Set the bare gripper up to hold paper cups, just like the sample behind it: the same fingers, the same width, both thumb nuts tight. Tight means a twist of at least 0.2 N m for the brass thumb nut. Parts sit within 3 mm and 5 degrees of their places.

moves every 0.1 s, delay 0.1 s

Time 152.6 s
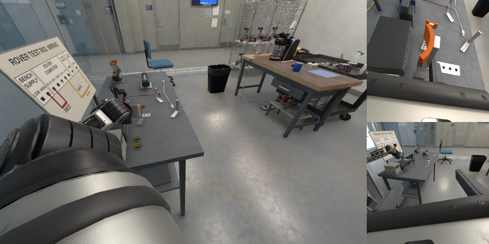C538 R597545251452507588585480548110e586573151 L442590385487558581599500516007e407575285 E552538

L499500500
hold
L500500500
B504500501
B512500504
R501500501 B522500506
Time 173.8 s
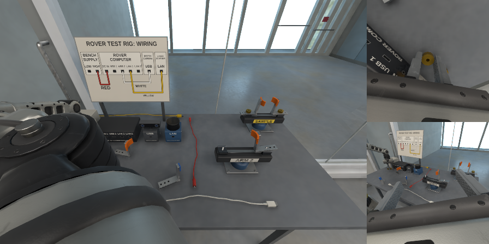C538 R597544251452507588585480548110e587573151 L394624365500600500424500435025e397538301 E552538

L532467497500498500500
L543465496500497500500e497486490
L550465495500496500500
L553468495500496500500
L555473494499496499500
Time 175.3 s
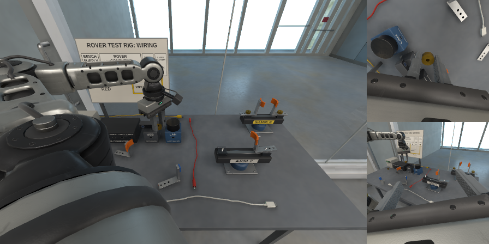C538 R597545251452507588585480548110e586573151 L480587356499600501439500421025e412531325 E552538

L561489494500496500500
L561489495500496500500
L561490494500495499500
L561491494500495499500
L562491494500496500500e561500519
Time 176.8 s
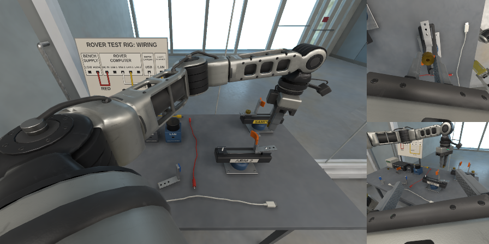C538 R597544251452507588585480548110e586573151 L578579345499600499461499408025e505532340 E552538

L508531501e505510497
L502538501
L500536501
L500527501
L500515500
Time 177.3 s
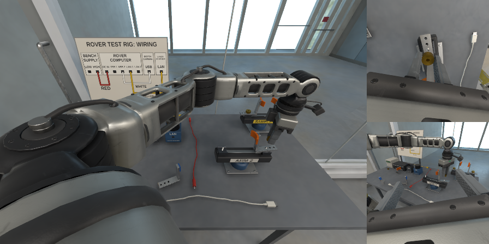C538 R597544251452507588585480548110e586573151 L582596345500600500461500408025e510539337 E552538

L500506500
hold
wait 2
L500501500
L499503500
L499505499
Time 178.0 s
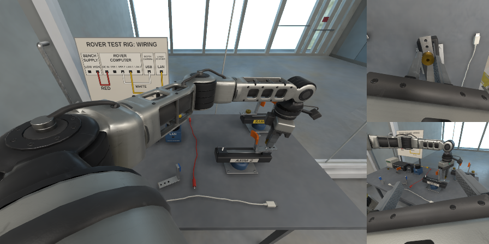C538 R597544251452507588585480548110e586573151 L582598345500600500461500408025e510541337 E552538

L500506499
L500506499
L500505500
L500505500
L500505500
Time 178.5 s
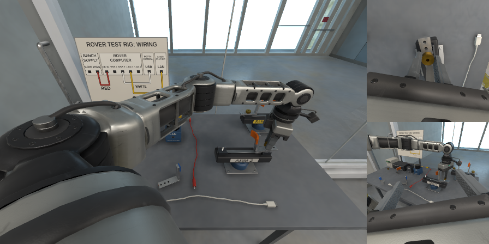C538 R597544251452507588585480548110e586573151 L582602344500600500461500408025e510542336 E552538

L500505500
L500506500
L500505500
hold
hold
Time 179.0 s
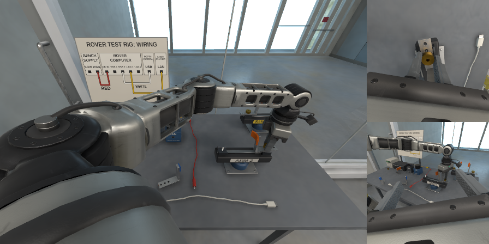C538 R597544251452507588585480548110e586573151 L582604345500600500461500408025e510544336 E552538

L499503500500525500500
L499503500500550500500
L499503500500559501500e501499499
L499503500500559501500
L499503500500559500500
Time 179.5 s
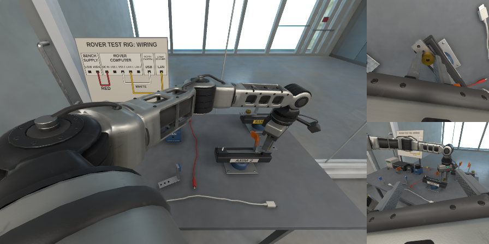C538 R597544251452507588585480548110e586573151 L582604345500600500417500445025e510544336 E552538

L499502500500560500500e501499501
L499502500500560501500
L499502500500560501500
L499502500500560500500e501499501
L499502500500559500500
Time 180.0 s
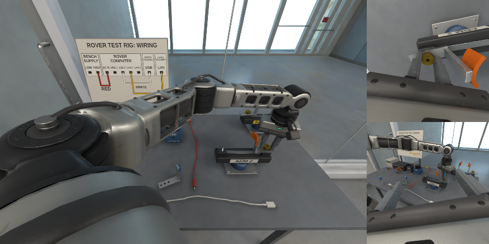C538 R597545251452507588585480548110e586573151 L582605344500600500414500551025e510544336 E552538

L499502500500559501500
L499502500500560501500e501499499
L499502500500560500500
L499501500500559500500
L499501500500559500500e501497501
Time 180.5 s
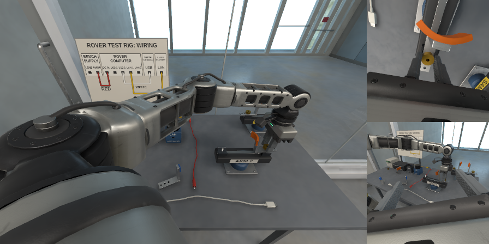C538 R597545251452507588585480548110e586573151 L582605345500600500509500600025e510543336 E552538

L499501500500560500500
L499501500500559500500
L500501500500559500500
L500501500501559500500
L500501500500559500500e499496500
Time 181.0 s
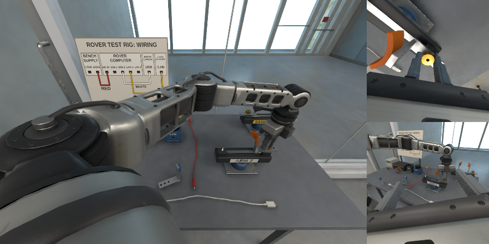C538 R597544251452507588585480548110e586573151 L582604345500600500593500536025e510542336 E552538

L500501500500559500500
L500500500500559500500
L500500500500560500500
L500500500500555500500
L499500500500534500500
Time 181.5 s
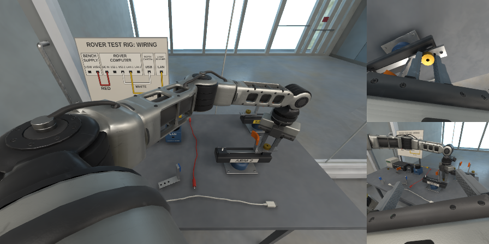C538 R597544251452507588585480548110e586573151 L582604345500600500573500431025e511542336 E552538

L499500500500512500500
hold
hold
L500500500500500500510
L500500500500500500508
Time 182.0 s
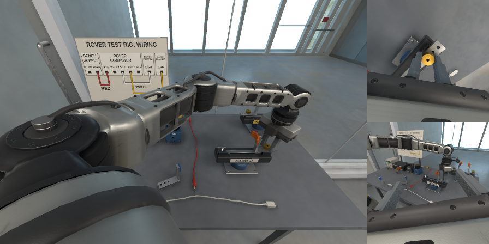C538 R597544251452507588585480548110e586573151 L582604345500600500548500413025e510542336 E552538

hold
L500500500
L500500500500495500500
L500500500500475500500e501497500
L500500500500453500500
L500500500500443500500
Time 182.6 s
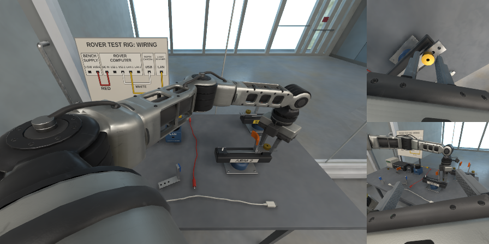C538 R597544251452507588585480548110e586573151 L582604344500600500562500421033e510542336 E552538

L499500500500441500500
L499500500500441500500e499498501
L500500500500441500500
L501500500500441500500
L500500499500441500500
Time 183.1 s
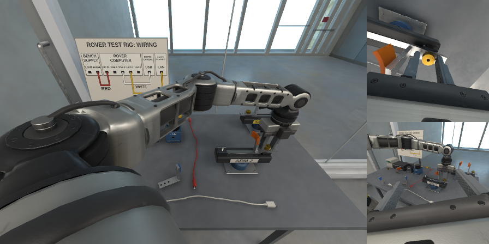C538 R597544251452507588585480548110e586573151 L582604345500600500598500520033e510542336 E552538

L500500500500441500500e500499500
L500500500500441500500
L500500500500441500500
L500500500500441500500
L500500500500441500500e500499500
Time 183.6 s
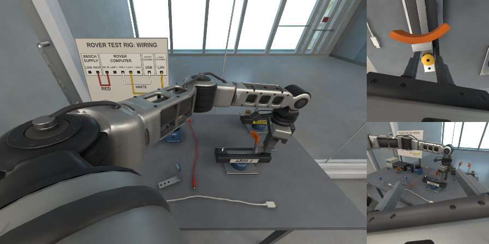C538 R597545251452507588585480548110e586573151 L582605344500600500525500597033e510543336 E552538

L500500500500441500500
L500500500500441500500
L500500500500441500500
L500500500500440500500e500499500
L500500500500440500500
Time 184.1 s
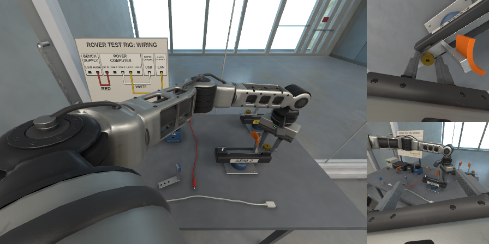C538 R597545251452507588585480548110e586573151 L582604344500600500424500565033e510543336 E552538

L500500500500441500500
L500500500500441500500
L500500500500441500500e499501500
L500500500500441500500
L500500500500441500500e499500500
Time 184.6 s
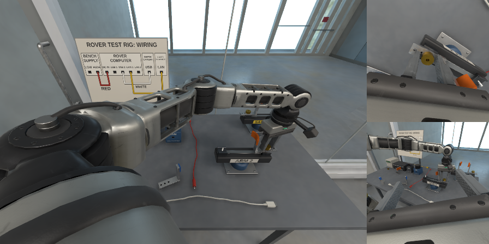C538 R597544251452507588585480548110e586573151 L582604344500600500409500459033e510544336 E552538

L500501500500445500500
L500500500501466500500
L500500500501488500500
hold
hold
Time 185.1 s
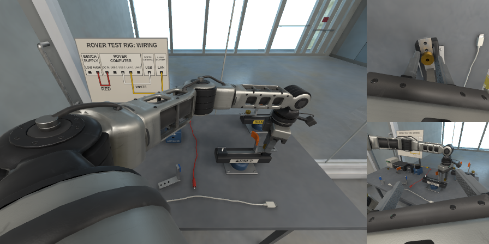C538 R597545251452507588585480548110e586573151 L582605344500600500461500408033e510545336 E552538

L500500500500501500467
hold
hold
hold
L500500500500504500500
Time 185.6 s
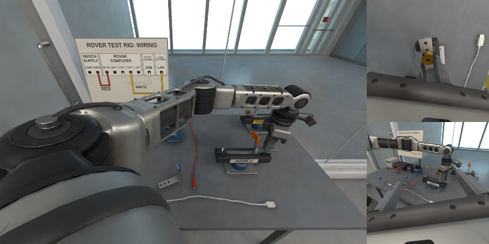C538 R597545251452507588585480548110e586573151 L582605345500600500461500408025e510545336 E552538

L500500500499524500500
L500500500499547500500e499496501
L500500500500557500500
L500500500500559500500
L500500499500559500500
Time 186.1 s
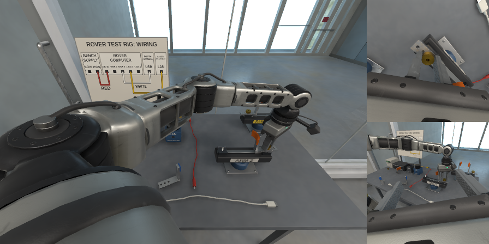C538 R597544251452507588585480548110e586573151 L582604345500600500411500455025e510543336 E552538

L500500499500559500500
L499500499499559500500e500495501
L499500499500559500500
L499500499500560501500
L499500499500560501500
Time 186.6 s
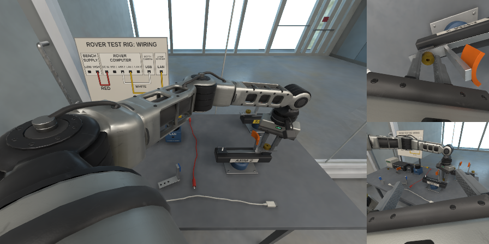C538 R597544251452507588585480548110e586573151 L582604345501600500420500560025e510542336 E552538

L499500500500559501500
L499500500500559501500e501498499
L499500500500559500500
L499500500500559500500
L499500500500559501500
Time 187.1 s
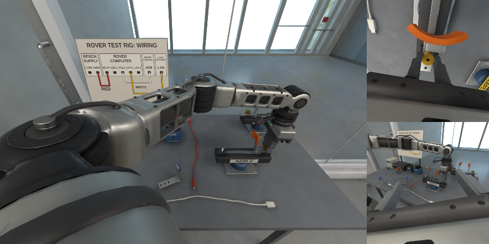C538 R597545251452507588585480548110e586573151 L582605344501600500520500598025e510543336 E552538

L499500500500559501500e500496500
L499500500500559500500
L499500500500559500500
L499500500500559500500
L499500500500559500500e501499500
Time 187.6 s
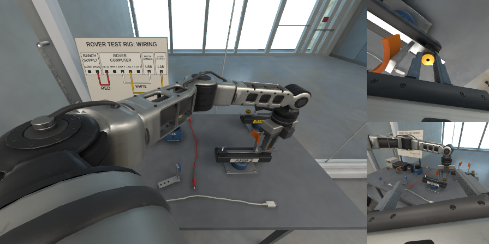C538 R597544251452507588585480548110e586573151 L582604344500600500597500525025e510542336 E552538

L499500500500559500500
L499500500500559500500
L500500500500560500500e500497500
L500500500500556500500
L500500500500534500500
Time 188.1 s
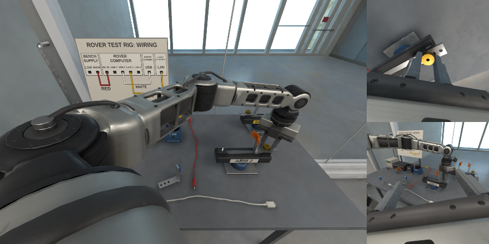C538 R597545251452507588585480548110e586573151 L582605344500600500565500424025e510542336 E552538

L500500500500512500500
hold
hold
L500500500500500500510
L500500500500500500508
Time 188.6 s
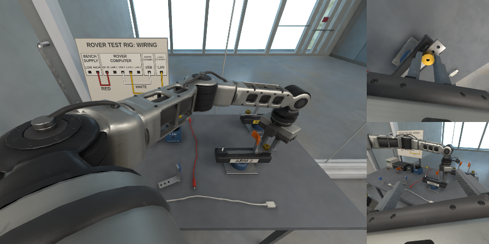C538 R597545251452507588585480548110e586573151 L582605344500600500548500412025e510542336 E552538

hold
hold
L500500500500495500500
L500500500500475500500
L500500500500453500500
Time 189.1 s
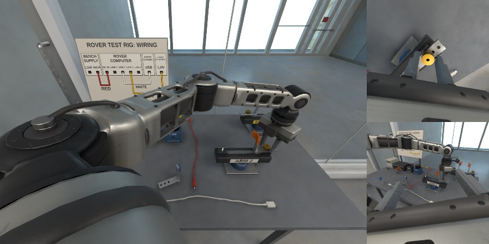C538 R597545251452507588585480548110e586573151 L582605344500600500555500417033e510542336 E552538

L500500500500443500500e501500500
L500500501500441500500
L500499501500441500500
L499500500500441500500e499499501
L500500500500441500500
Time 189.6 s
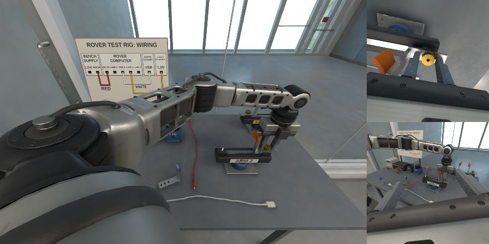C538 R597545251452507588585480548110e586573151 L582605345500600500600500509033e510543336 E552538

L500500500500441500500
L500500499500441501500
L500500500500441501500e500498499
L500500500500441500500
L500500500500441500500
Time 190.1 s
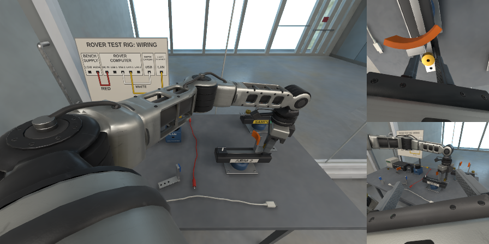C538 R597544251452507588585480548110e586573151 L582605344500600500536500593033e510542336 E552538

L500500500500441500500
L501500500500441500500e499498500
L500500500500441500500
L500500500500440500500
L499500500500440500500
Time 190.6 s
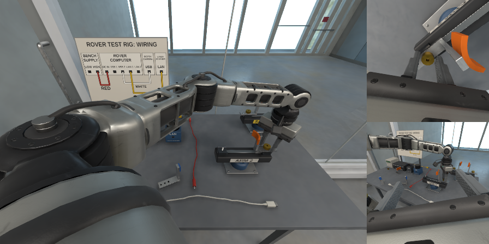C538 R597544251452507588585480548110e586573151 L582604344500600500432500573033e510542336 E552538

L500500500500441500500
L500500500500441500500e501498500
L500500500500441500500
L500500500500441500500
L500501500500441500500
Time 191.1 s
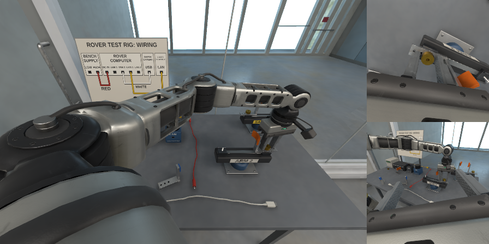C538 R597544251452507588585480548110e586573151 L582605344500600500405500470033e510543336 E552538

L500500500500441500500
L500500500500445500500e500500500
L500500500500466500500
L500499500500488500500
hold
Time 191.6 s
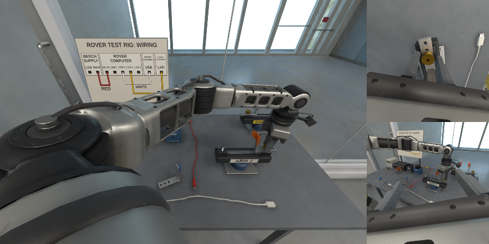C538 R597545251452507588585480548110e586573151 L582605344500600500461500408033e510544336 E552538

L500500500
L500500500500500500467
hold
hold
hold
L500500500500505500500
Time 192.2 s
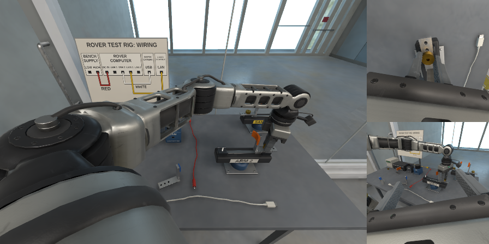C538 R597545251452507588585480548110e586573151 L582605345500600500462500408024e510544336 E552538

L500500500500525500500
L500500500500547500500
L500500499500557500500
L500500499500559500500e502497500
L500500499500559500500
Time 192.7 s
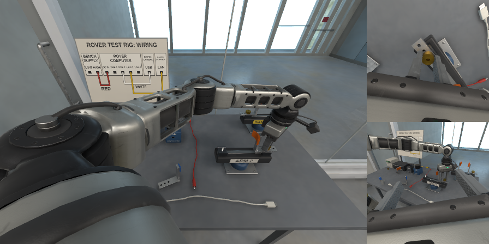C538 R597545251452507588585480548110e586573151 L582605345500600500417500445023e510544336 E552538

L500500499500559500500
L500500499500560500500
L499500499500560500500e501498501
L499500499500559500500
L499500499500559500500
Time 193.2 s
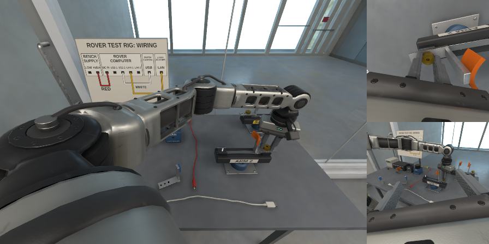C538 R597545251452507588585480548110e586573151 L582605345500600500414500551023e510544336 E552538

L499500499500559500500e500497501
L499500499500559500500
L499500500500559501500
L498500500500559501500
L498500500500559500500e498498502
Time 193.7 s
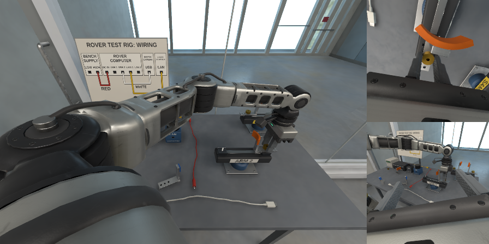C538 R597545251452507588585480548110e586573151 L582605344500600500509500600023e510543336 E552538

L499500500500559500500
L499500500500559501500
L499500500500559501500
L499500501500559500500e501498500
L499500501500559500500
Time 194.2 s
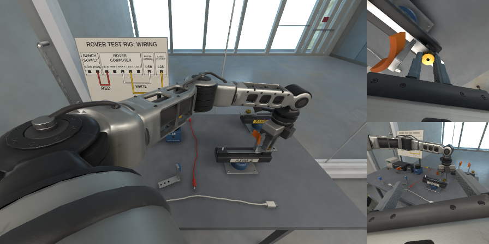C538 R597544251452507588585480548110e586573151 L582604344500600500593500536023e510542336 E552538

L499500501500559500500
L499500501500559500500e501498501
L500500501500560500500
L500500501500556500500
L500500501500534500500
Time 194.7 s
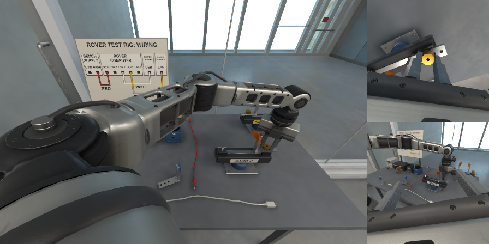C538 R597545251452507588585480548110e586573151 L582605344500600500573500431023e510542336 E552538

L500500500500512500500
hold
hold
L500500500500499500510
hold
